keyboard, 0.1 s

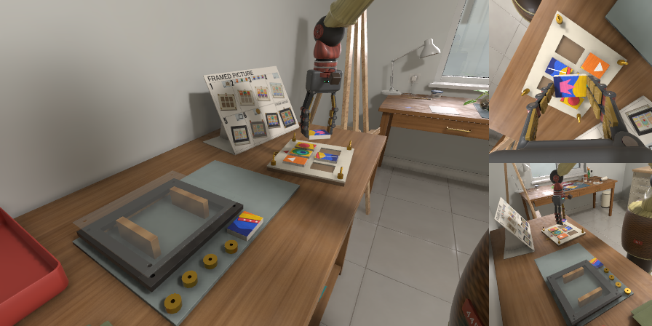R 231 262 770, 0 100 -1, -99 0 -12, 69. Base. Camera 1218, -1 44 90, 100 1 0

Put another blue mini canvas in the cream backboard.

> d16 f1 w11 e8 x5
